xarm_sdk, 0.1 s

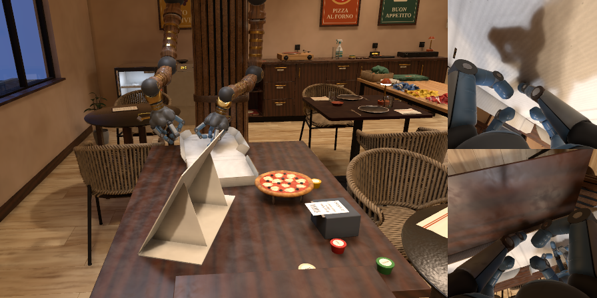R 684 -151 92, -21 21 -96, -67 68 29, 14, tips 0 0 178, 34 0 132, 0 34 132, -35 0 132. L 521 11 18, 10 -33 -94, -25 91 -34, 14, tips 0 -1 178, 34 0 132, 0 -34 132, -34 0 132. Base. Camera 2278 300 624, -94 -11 -33, -11 99 -2
right.set_servo_cartesian([684.1, -151.2, 92.2, 162.9, -0.1, -135.6])
right.set_gripper_position(61)
right.move_thumb(0.0, 0.4, 178.3)
right.move_index(34.2, 0.0, 131.9)
right.move_middle(0.2, 34.0, 132.0)
right.move_ring(-34.6, -0.5, 132.1)
left.set_servo_cartesian([521.2, 10.7, 18.4, -159.9, 0.4, -164.5])
left.set_gripper_position(60)
left.move_thumb(0.0, -1.0, 177.5)
left.move_index(33.9, -0.2, 132.0)
left.move_middle(-0.4, -34.4, 132.1)
left.move_ring(-33.9, 0.1, 132.0)
base.move(0.0, 0.0, 0.0)

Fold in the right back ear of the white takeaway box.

right.set_servo_cartesian([724.5, -133.7, 75.1, 166.7, 0.2, -130.1])
right.move_index(34.3, 0.0, 131.8)
right.move_middle(0.2, 34.0, 132.1)
right.move_ring(-34.3, 0.2, 132.7)
left.set_servo_cartesian([517.2, 7.3, 6.6, -160.2, 0.0, -164.9])
left.set_gripper_position(145)
left.move_thumb(0.0, 18.0, 186.5)
left.move_index(33.9, -0.2, 131.9)
left.move_middle(0.3, -34.0, 131.7)
left.move_ring(-34.4, 0.1, 131.8)
base.move(0.0, 0.1, 0.0)
